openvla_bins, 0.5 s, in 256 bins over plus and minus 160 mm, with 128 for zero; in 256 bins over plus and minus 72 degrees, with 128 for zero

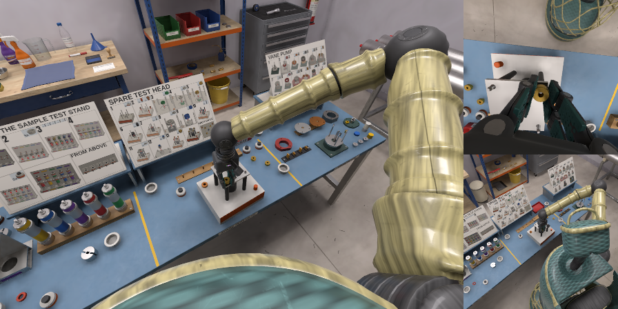R -20 96 824, 0 67 74, -94 25 -22, 22. Head -16 48. Camera 884, 0 -67 -74

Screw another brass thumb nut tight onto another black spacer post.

128 128 128 128 147 149 31 128 128
